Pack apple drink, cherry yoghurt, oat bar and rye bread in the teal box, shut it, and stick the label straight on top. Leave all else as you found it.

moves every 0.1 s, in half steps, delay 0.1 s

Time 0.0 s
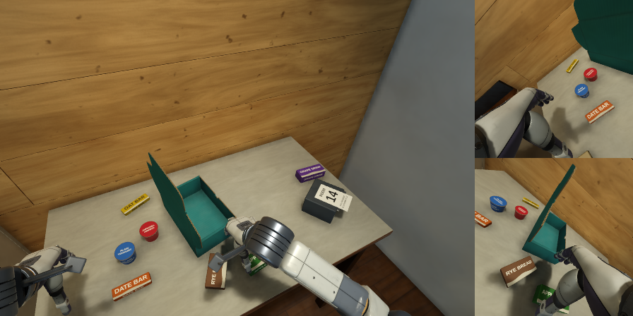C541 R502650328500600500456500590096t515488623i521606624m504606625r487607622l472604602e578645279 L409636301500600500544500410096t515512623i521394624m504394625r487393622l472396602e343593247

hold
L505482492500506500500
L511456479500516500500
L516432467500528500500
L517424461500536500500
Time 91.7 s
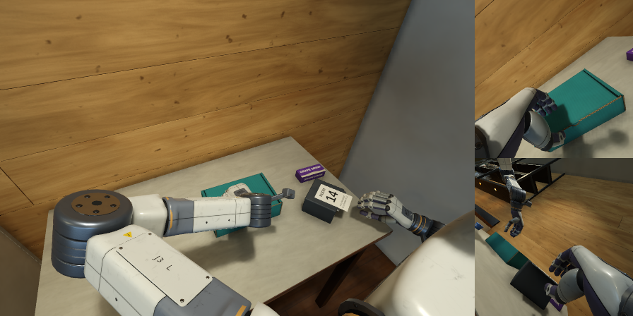C541 R608666372425547547455412516022t514528624i521566625m504566625r487566622l473568609e686631282 L506655366500598519539517409044t515483624i521424625m504424625r488423622l473421609e449577296

hold
hold
R503500502
hold
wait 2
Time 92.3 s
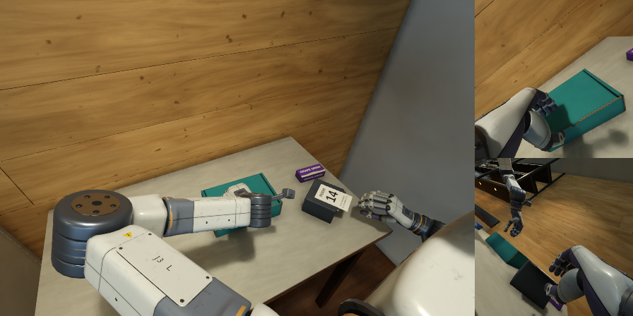C541 R608666373425547547455412516022t514528624i521566625m504566625r487566622l473568609e687630283 L506655366500598519539517409044t515483624i521424625m504424625r488423622l473421609e449577296

R484500511
R468500520
R464500525
R468500520t501504500i500496500m500496500r500496500l500496500
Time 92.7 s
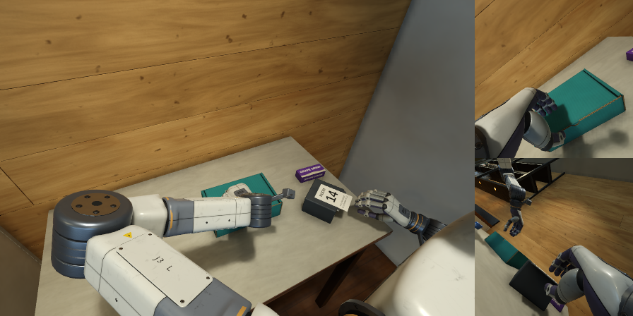C541 R605665375425547547455412516022t514528624i521566625m504566625r487566622l473568609e686632285 L506655366500598519539517409044t515483624i521424625m504424625r488423622l473421609e449577296

R472500518t501505499i500499500m500499500
R474500515t500504500i500496500m500496500
R485500509t500503499i500499499m500499499
Rt500500501i500498500m500498500
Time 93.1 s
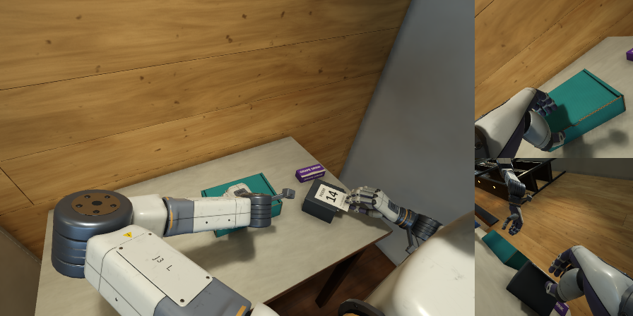C541 R599666379425547547455412516016t515532624i521563625m504563625r487563622l473564609e684635289 L506655366500598519539517409044t515483624i521424625m504424625r488423622l473421609e449577296

Rt500503500i500499500m500499500
Ri500498501m500496501r500494500l500495500
Rt500505500i500496500m500495500
Rt500504500i500495500m500495500r500494500l500495500
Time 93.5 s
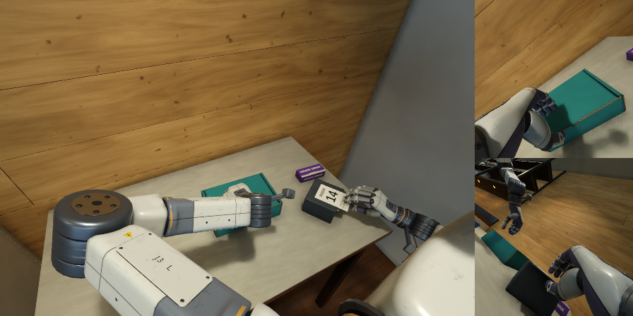C541 R598666379425547547455412516012t515534624i521561625m504561625r487561622l473563609e683636290 L506655366500598519539517409044t515483624i521424625m504424625r488423622l473421609e449577296

Rt500504500i500495500m500494500r500494500l500495500
Rt500504500i500495500m500495500r500494500l500495500
Rt500504500i500495500m500494500l500495500
Rt500505500i500499500m500499499
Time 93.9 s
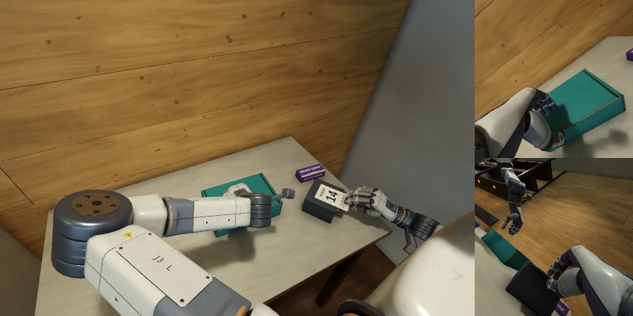C541 R599666379425547547455412516002t515538625i521556626m504554626r487552622l473555609e683635289 L506655366500598519539517409044t515483624i521424625m504424625r488423622l473421609e449577296

Rt500504499i500497499m500498499r500497500l500496500
Rt501509497i500495498m500497498
Rt501511495i499492497m501495498
Ri499493497r501497499
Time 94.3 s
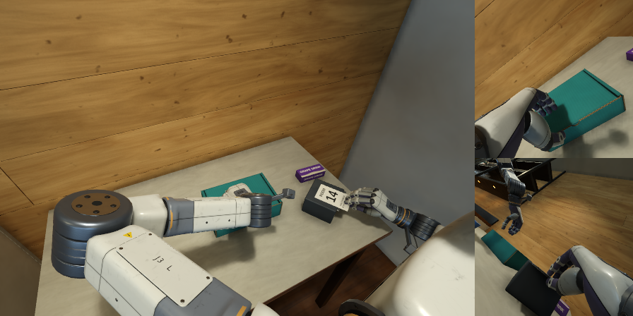C541 R599665379425547547455412516000t515539625i521555626m504554626r487550622l473552610e683635289 L506655366500598519539517409044t515483624i521424625m504424625r488423622l473421609e449577296

Rt501512496i499492497m501494498l500498500
R500502500498500499500
hold
hold
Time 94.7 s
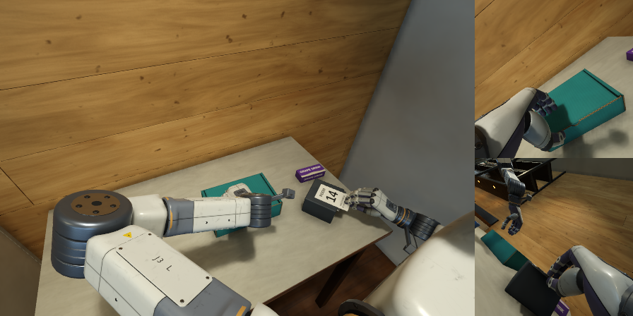C541 R598665379425547547455412516000t515540624i521554625m504553626r488549622l473550610e683635289 L506655366500598519539517409044t515483624i521424625m504424625r488423622l473421609e449577296

hold
R497478501 L486494515499510502500t500495500i500505500m500505500r500505500l500504500
R496454502 L472488530495522504500
R493436503 L462484538492530505500i500505500r500505500l500504500
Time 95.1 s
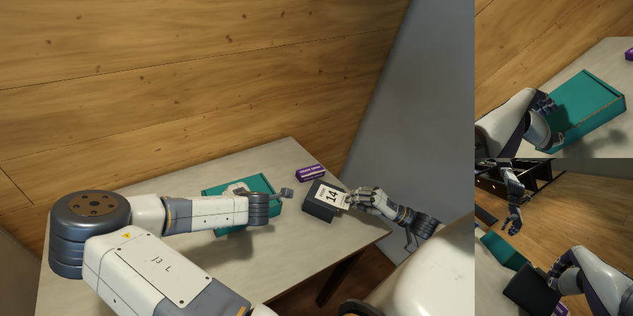C541 R598661379425547547455412516000t515541624i521553625m504552626r488548622l473549610e685634290 L503654369500599517532516407037t515479624i521428625m504427625r488426622l473424609e448575295

R493430503 L462484538493534503500t500496500i500505500m500504500r500505500l500504500
R493422503 L466486536493536503500t500496500i500505500m500504500r500505500l500504500e495458485
R494416506 L467486534493536503500i500505500m500504500r500505500l500504500
R494420506 L470488533492536505500t500496500i500505500m500504500r500505500l500504500e504460498
